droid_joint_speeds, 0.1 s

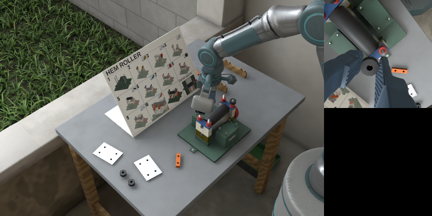R joints -14 19 114 0 46 -22, 488 117 208, 0 0 -100, -59 81 -1, 24. Torso joints 193. Base. Camera -177 817 1189, 56 -42 -72, -62 -78 -3

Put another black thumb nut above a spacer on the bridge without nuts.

[-0.06, 0.05, 0.20, 0.03, -0.30, -0.25, 1.00, 0.000, 0.000, 0.000, 0.00]
